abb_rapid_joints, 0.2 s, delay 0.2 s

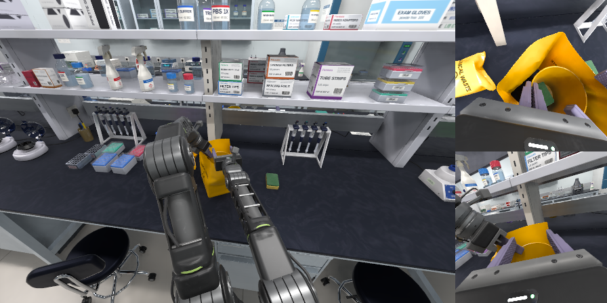R joints -71 89 -15 30 10 -1 -2, 414 628 240, 41 90 -16, 91 -42 0, 75. L joints 65 12 1 80 21 51 -61, 389 710 172, 51 12 -85, 28 -96 3, 4. Torso joints 540. Camera 25 74 715, 49 65 -58, 80 -60 0
T_ROB_R: MoveAbsJ [-70.6,89.3,-14.6,29.6,10.0,-0.7,-2.4], vmax, fine, tool0;
T_ROB_R: g_MoveTo 75.3;
T_ROB_L: MoveAbsJ [64.8,12.4,1.4,80.4,20.6,50.8,-60.7], vmax, fine, tool0;
T_ROB_L: g_MoveTo 4.0;
Set_torso [539.5];

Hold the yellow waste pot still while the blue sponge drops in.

T_ROB_R: MoveAbsJ [-70.0,85.8,-11.6,35.6,8.2,-3.4,-3.9], vmax, fine, tool0;
T_ROB_L: MoveAbsJ [64.7,13.2,1.3,79.1,20.3,51.1,-60.5], vmax, fine, tool0;
T_ROB_L: g_MoveTo 5.2;
